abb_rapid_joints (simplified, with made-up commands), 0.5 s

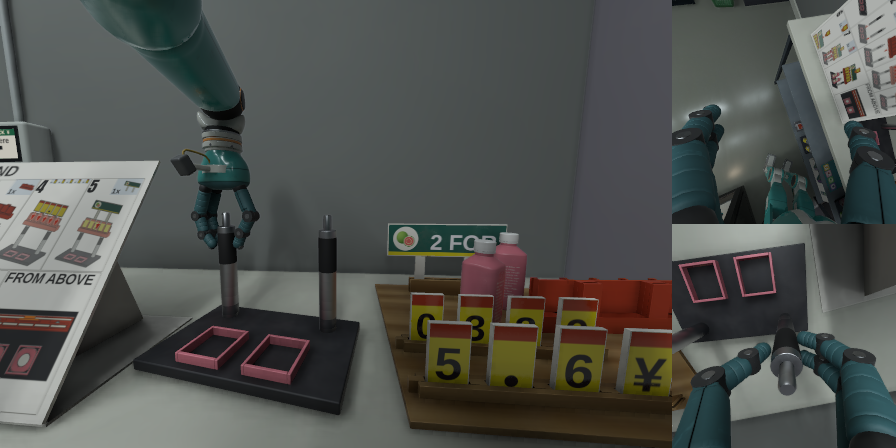R joints 120 -11 113 70 83 93 119, 577 -210 157, 0 1 -100, 89 46 0, 27, tips 0 -23 145, 12 22 147, -12 21 147. L joints 110 102 -54 122 -75 95 -19, 390 323 375, 50 1 -86, 30 -94 17, 126, tips 0 75 145, 12 -74 147, -12 -74 147. Torso joints 471. Base. Head -46 6. Camera 172 -66 225, 69 -71 -11, -72 -70 0
T_ROB_R: MoveAbsJ [120.2,-11.1,113.3,69.9,83.3,93.2,118.6], v10, fine, tool0;
T_ROB_R: g_MoveTo 27.1;
T_ROB_R: Set_thumb [0.0,-22.7,145.3];
T_ROB_R: Set_index [11.5,21.7,146.5];
T_ROB_R: Set_middle [-11.5,21.4,146.8];
T_ROB_L: MoveAbsJ [109.7,102.5,-53.5,122.5,-74.5,94.9,-19.5], v10, fine, tool0;
T_ROB_L: g_MoveTo 126.1;
T_ROB_L: Set_thumb [0.0,75.1,145.4];
T_ROB_L: Set_index [11.5,-74.0,146.6];
T_ROB_L: Set_middle [-11.5,-74.0,146.6];
Set_torso [470.9];
Set_base [0.0,0.0,0.0];
Set_head [-45.7,6.1];

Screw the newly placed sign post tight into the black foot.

T_ROB_R: MoveAbsJ [121.0,-10.4,114.7,69.4,82.2,92.6,55.5], v20, fine, tool0;
T_ROB_R: g_MoveTo 30.5;
T_ROB_R: Set_thumb [0.0,-23.5,145.3];
T_ROB_R: Set_index [11.5,22.5,146.5];
T_ROB_R: Set_middle [-11.5,22.9,146.8];
T_ROB_L: MoveAbsJ [109.8,102.5,-53.4,122.4,-74.5,95.0,-19.5], v10, fine, tool0;
Set_base [-0.1,-0.1,0.0];
Set_head [-45.6,6.1];
